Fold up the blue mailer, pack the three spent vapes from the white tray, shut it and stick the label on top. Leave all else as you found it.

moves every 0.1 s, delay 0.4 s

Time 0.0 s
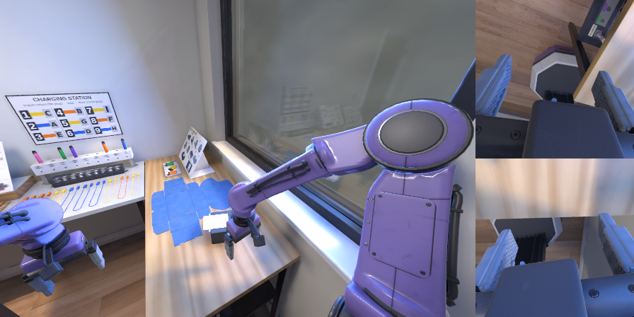C528 R505629336500600500581500559094e561520303 L391623311500600500581500559094e419533240 E464527

hold
E509503
E533511
E567523
E602535
E629545
E643549
E641548
E623542
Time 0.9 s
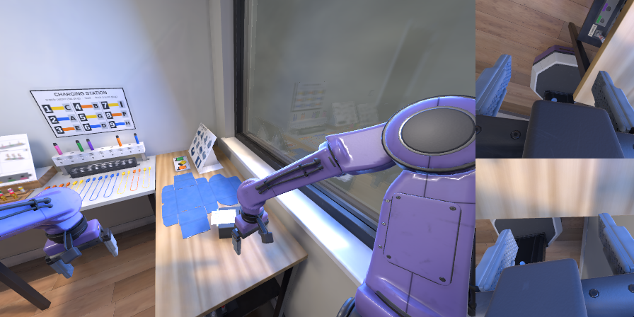C529 R516628335500600500586500551094e568520297 L400623321500600500586500551094e421532248 E469529

E591531
hold
hold
hold
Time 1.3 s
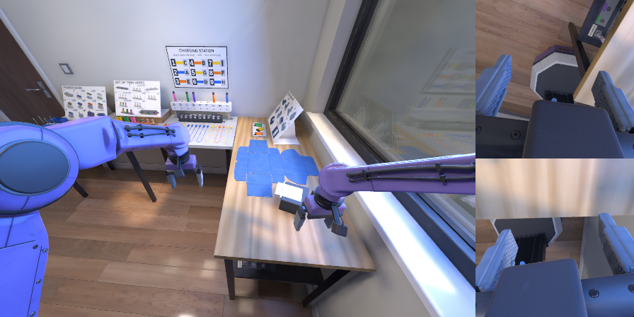C540 R568624314500600500600500500094e593516254 L461619361500600500600500500094e442528287 E500540

hold
hold
hold
hold
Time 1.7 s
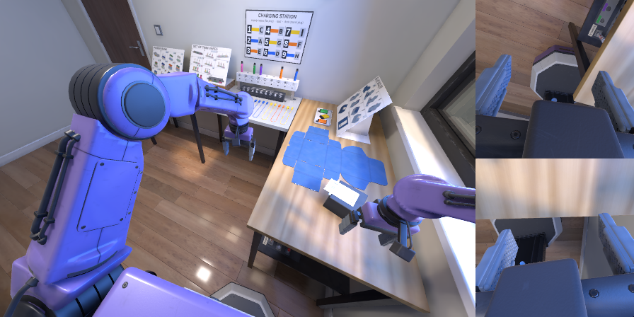C546 R590622290500600500595500469094e596514225 L503617368500600500595500469094e463526303 E517546

R500498500 L500498500
R500492500e500493500 L500493500e500493500
R500483500e500484500 L500483500e500484500
R500474500e500475499 L500474500e500475500
R500469500e500471499 L500468500e500470499
R500469499e500470499 L500468499e500470499
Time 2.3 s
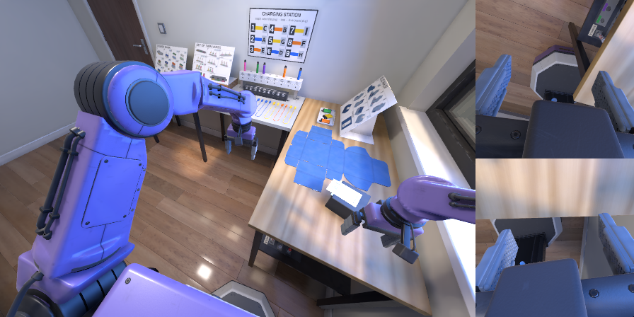C546 R591622289500600500595500468094e596514225 L505616368500600500595500469094e463526304 E518546

R500474500e500471502 L500473500e500472501
R500483500e500480503 L500483500e500480501
hold
hold
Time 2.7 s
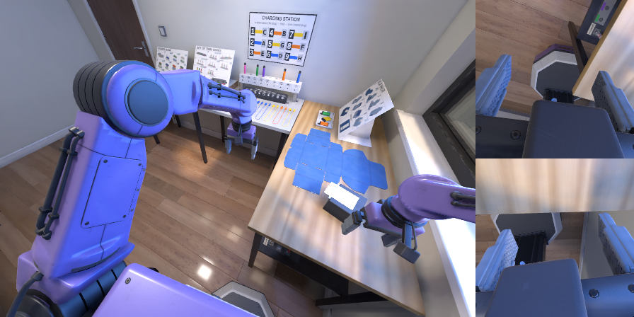C546 R591621289500600500595500468094e596515224 L505616368500600500595500469094e463527303 E518546

hold
hold
hold
B500500502
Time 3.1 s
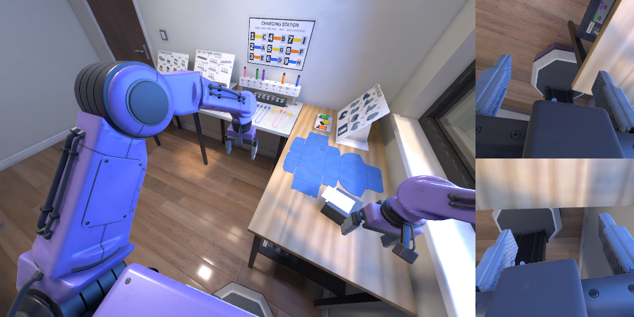C546 R591622289500600500595500468094e596514225 L505617368500600500595500469094e463526304 E518546

B500500508
B500500518
R499500500 L499500500 B500500530
L498500500 B500500541
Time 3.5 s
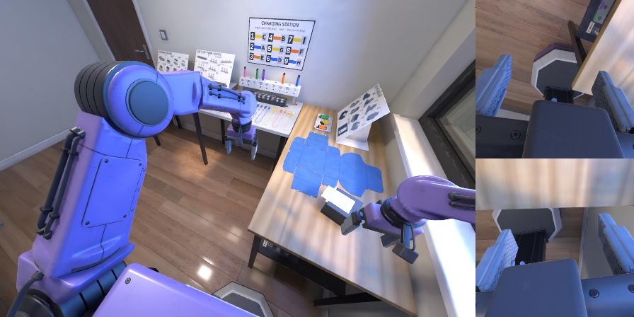C546 R591622289500600500595500468094e596514225 L505617368500600500595500469094e463526304 E518546

R498500501 L497500500 B500500550
B500500559
L498500500 B500500566
B500500573
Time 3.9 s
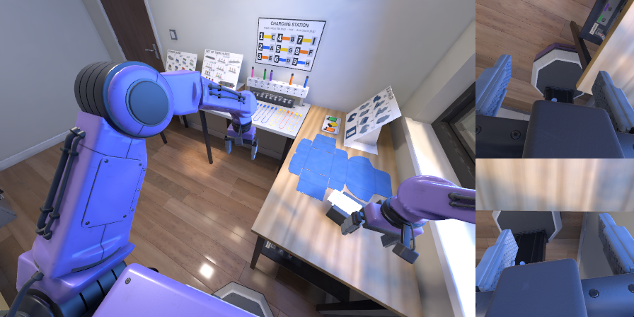C546 R591622289500600500595500468094e596514223 L504617368500600500595500469094e464526304 E518546

R499499500 B500500579
B500500584
B500500587
L499500500 B500500588
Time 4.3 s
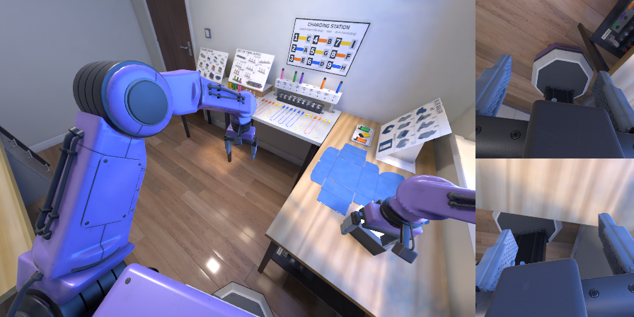C546 R591622289500600500595500468094e596514223 L504617368500600500595500469094e465526304 E518546

R499500500 B500500588
B500500587
B500500585
B500500582
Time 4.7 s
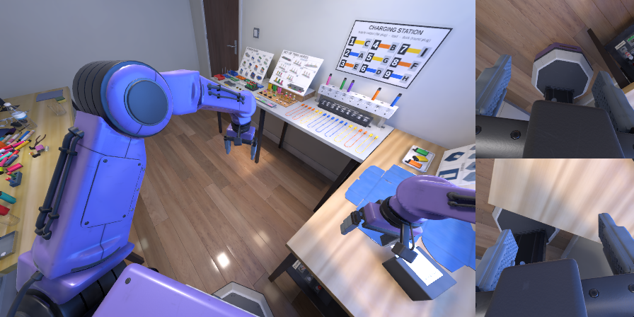C546 R591622289500600500595500468094e596514222 L504617368500600500595500469094e466526304 E518546

B500500576
B500500569
B500500562
R501500499 L501499499 B500500554
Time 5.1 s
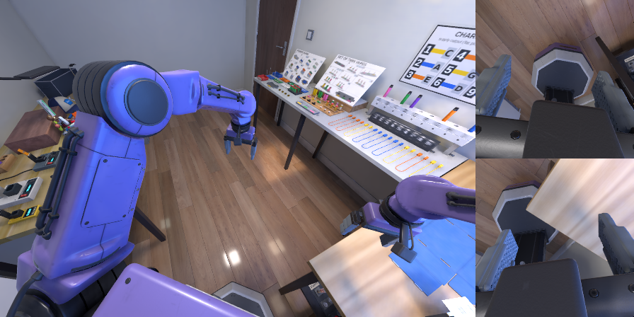C546 R591622290500600500595500468094e596514222 L504617368500600500595500469094e465526304 E518546

B500500544
R501500499 B500500533
B500500523
L502500500 B500500513
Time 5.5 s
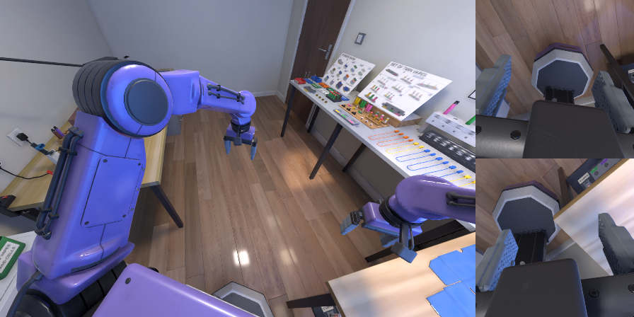C546 R591622290500600500595500468094e596514223 L504617368500600500595500469094e465526304 E518546

R501500499 L503500500 B505500504
R501499499 B518500500
B534500499
B548500499
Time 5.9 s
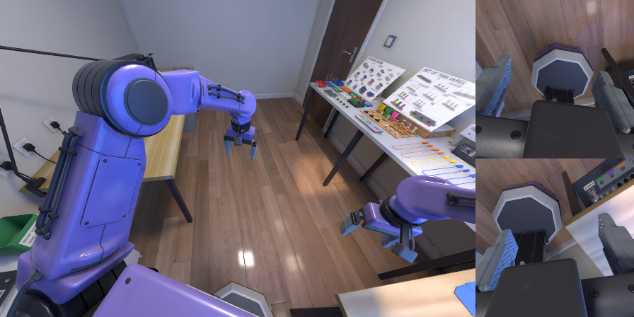C546 R591622289500600500595500468094e596514225 L504617368500600500595500469094e464526304 E518546

R502503506 L501504506 B554500499
B552500500
B541500500
B524500500
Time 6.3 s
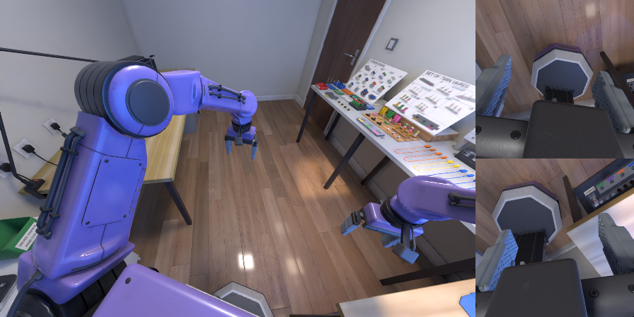C546 R591622290500600501595500468094e596514225 L505616369500600501595500469094e463527304 E518546

hold
B501500500
B501500500
B503500500
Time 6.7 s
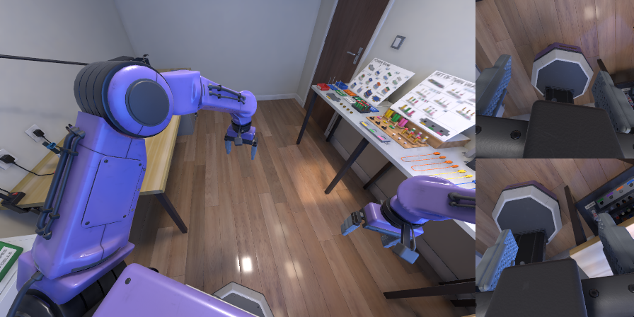C547 R591623288500600499595500468094e595513221 L504617367500600499595500469094e462526300 E518546

B504500500
B505500500
B506500500
B507500500
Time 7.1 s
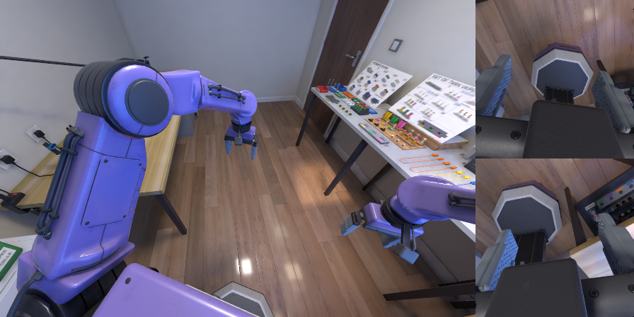C546 R591622290500600500595500468094e596514226 L505616368500600500595500469094e464526305 E518546

B507500500
B508500500
B509500500
B510500500
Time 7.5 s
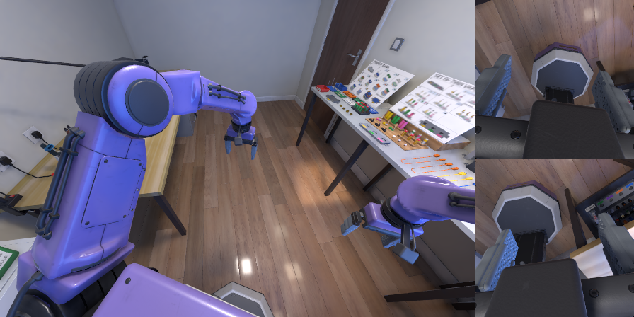C546 R591622289500600500595500468094e596514224 L504617368500600500595500469094e463526303 E518546

B510500500
B511500500
B511500500
B511500500
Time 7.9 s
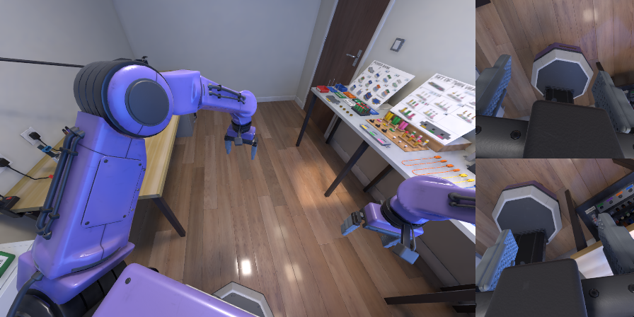C546 R591622289500600500595500468094e596514224 L504617368500600500595500469094e463526303 E518546

B511500500
B512500500
B512500500
B512500500
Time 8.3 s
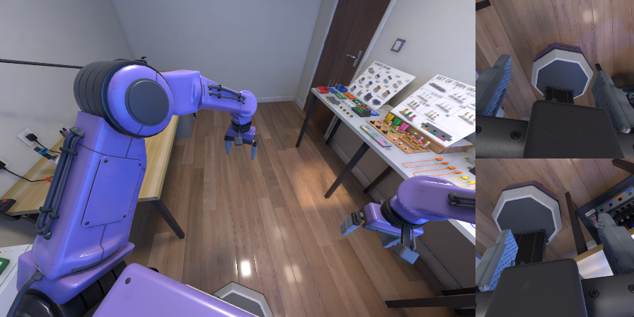C546 R591622289500600500595500468094e596514224 L504617368500600500595500469094e463526303 E518546

B512500500
B512500500
B511500500
B510500500
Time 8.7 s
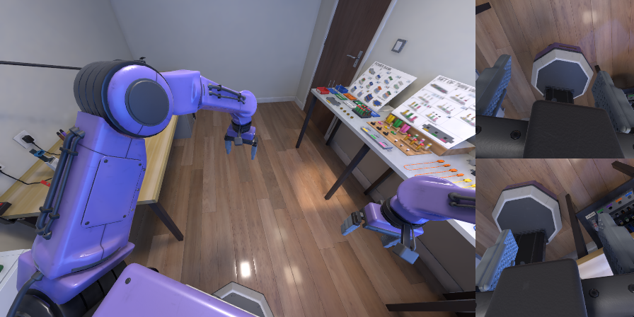C546 R591622289500600500595500468094e596514224 L504617368500600500595500469094e463526303 E518546

B510500500
B510500500
B509500500
B508500500
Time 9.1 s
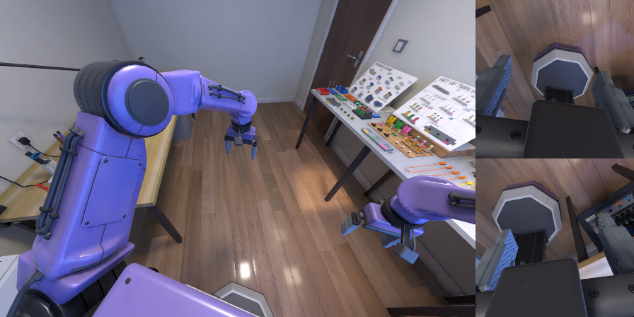C546 R591622289500600500595500468094e596514224 L504617368500600500595500469094e463526303 E518546

B508500500
B507500500
B506500500
B505500500
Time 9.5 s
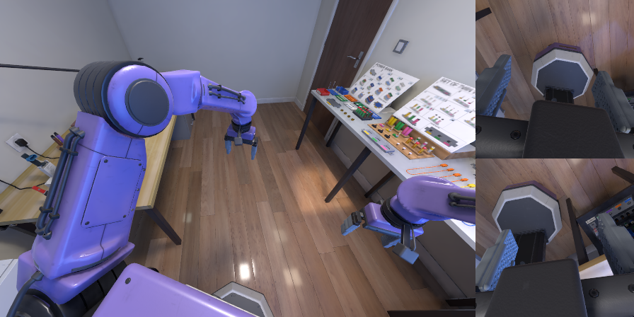C546 R591622289500600500595500468094e596514224 L504617368500600500595500469094e463526303 E518546

hold
B503500500
hold
hold
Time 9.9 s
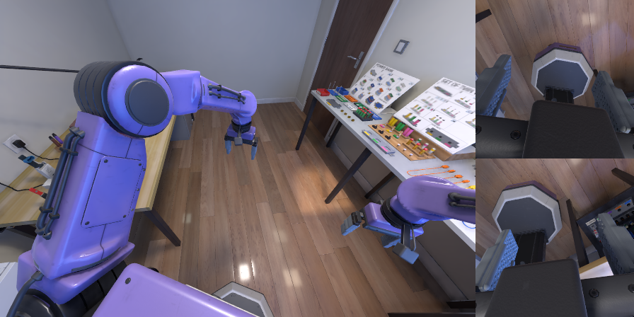C546 R591622289500600500595500468094e596514224 L504617368500600500595500469094e463526303 E518546

hold
hold
hold
hold
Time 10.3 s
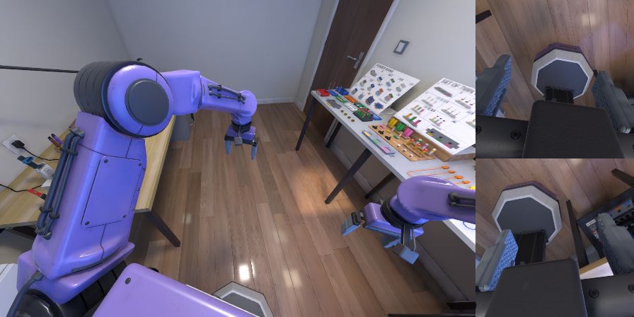C546 R591622289500600500595500468094e596514225 L504617368500600500595500469094e463526304 E518546

hold
hold
hold
hold
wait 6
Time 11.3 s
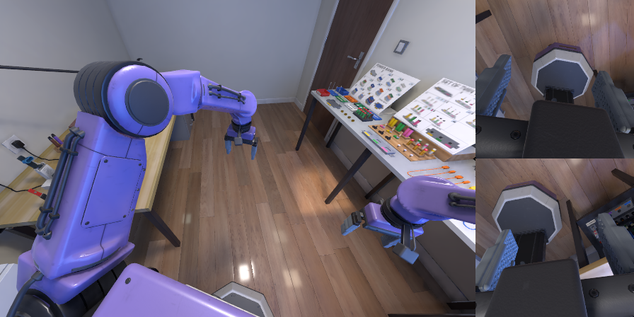C546 R591622289500600500595500468094e596514225 L504617368500600500595500469094e463526304 E518546

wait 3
E499500
E488503
E465509
E433516
E399524
E370531
E348537
E336540
E333540
